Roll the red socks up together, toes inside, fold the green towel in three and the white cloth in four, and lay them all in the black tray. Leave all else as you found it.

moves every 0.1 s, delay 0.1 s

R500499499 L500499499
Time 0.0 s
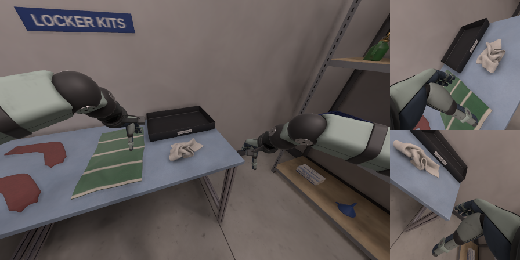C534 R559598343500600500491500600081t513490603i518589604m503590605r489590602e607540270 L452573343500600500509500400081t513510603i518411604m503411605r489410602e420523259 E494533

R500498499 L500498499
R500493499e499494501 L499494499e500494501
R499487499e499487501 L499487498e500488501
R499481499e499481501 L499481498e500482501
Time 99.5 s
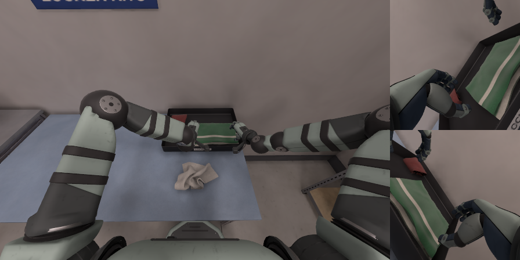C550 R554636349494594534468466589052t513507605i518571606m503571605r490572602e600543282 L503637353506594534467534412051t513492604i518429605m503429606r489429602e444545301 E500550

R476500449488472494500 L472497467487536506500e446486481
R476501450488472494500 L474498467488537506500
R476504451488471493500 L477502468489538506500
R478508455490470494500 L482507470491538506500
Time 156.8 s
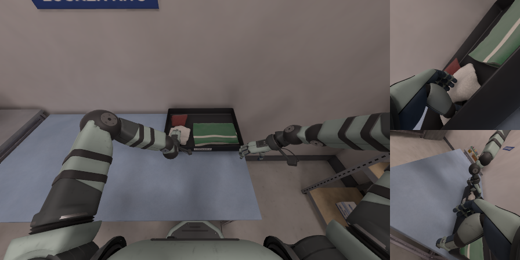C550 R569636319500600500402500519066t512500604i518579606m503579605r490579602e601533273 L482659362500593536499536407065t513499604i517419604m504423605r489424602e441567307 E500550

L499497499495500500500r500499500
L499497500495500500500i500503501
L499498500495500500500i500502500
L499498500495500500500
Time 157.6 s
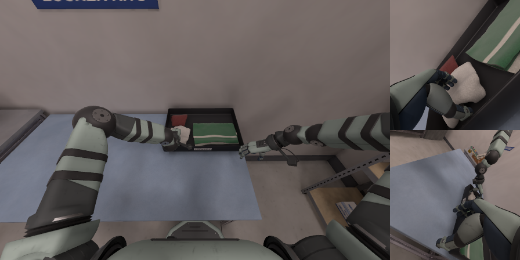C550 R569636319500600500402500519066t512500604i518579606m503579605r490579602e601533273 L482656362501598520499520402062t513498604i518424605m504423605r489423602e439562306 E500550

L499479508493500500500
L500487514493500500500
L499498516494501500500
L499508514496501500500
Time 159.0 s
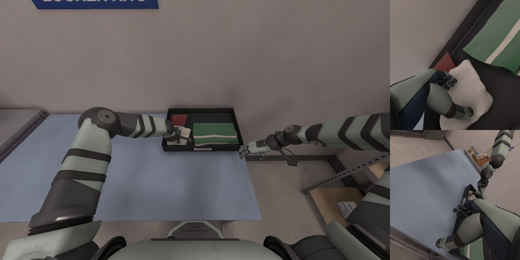C550 R569636319500600500402500519066t512500604i518579606m503579605r490579602e601533274 L482660367500600508498508400062t513498604i518423605m504423605r489423602e442565307 E500550

L499481499
L500469499
L499460499e492478494
L495459495500502500500
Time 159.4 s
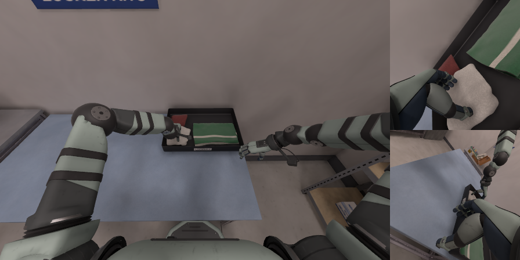C550 R569636319500600500402500519066t512500604i518579606m503579605r490579602e601533273 L482650367500600508498508400061t512498604i518424605m503424605r489423602e440557305 E500550

L488464489499504500500m501500500
L475472480498509500500
L463481470497514501500
L457486464497517500500
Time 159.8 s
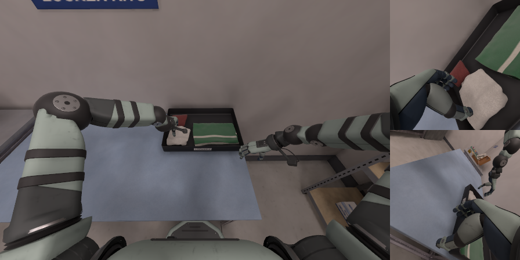C550 R569636319500600500402500519066t512500604i518579606m503579605r490579602e601533273 L475637362500600507489507401061t512498604i518424605m504424605r489423602e425547297 E500550

L456487461498517500500
L456487461498517500500e442499457
L457487462497518501500e446504453
L457487462497518501500
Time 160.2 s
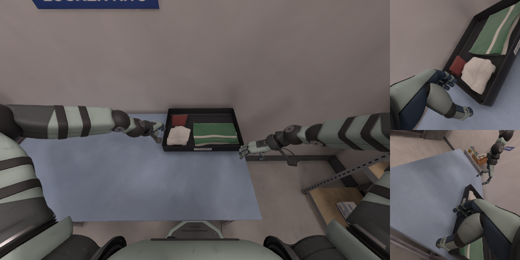C550 R569636319500600500402500519066t512500604i518579606m503579605r490579602e602533274 L457631346501600504464504407061t512498604i518424605m504424605r489423602e400545279 E500550

L459488464497517500500
L467490471498514500500
L476493479498510501500
L487496488
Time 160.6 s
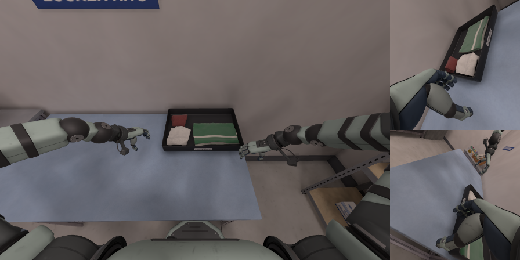C550 R569636319501600500402500519066t512500604i518579606m503579605r490579602e602533274 L441627333501600501444501417061t512498604i518424605m504424605r489423602e387550261 E500550

hold
hold
L500500499500500500500
hold
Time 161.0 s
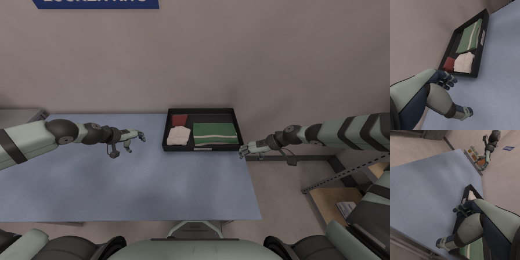C550 R569636319500600500402500519066t512500604i518579606m503579605r490579602e602533274 L439626331500600500442500419061t512498604i518424605m504424605r489423602e386550260 E500550

hold
hold
hold
hold
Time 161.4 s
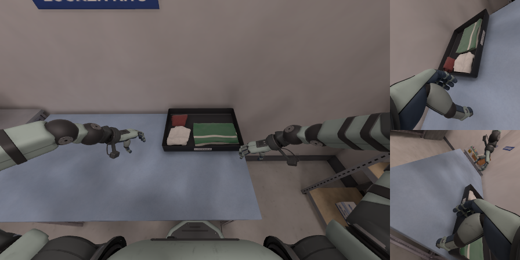C550 R569636319501600500402500519066t512500604i518579606m503579605r490579602e602533274 L439626331500600500442500419061t512498604i518424605m504424605r489423602e386550260 E500550

L500499499
hold
hold
hold
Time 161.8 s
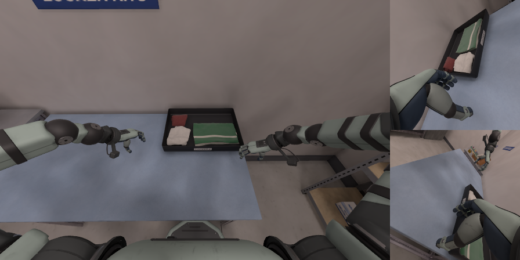C550 R569636319501600500402500519066t512500604i518579606m503579605r490579602e602533274 L439626331500600500442500419061t512498604i518424605m504424605r489423602e386550260 E500550

hold
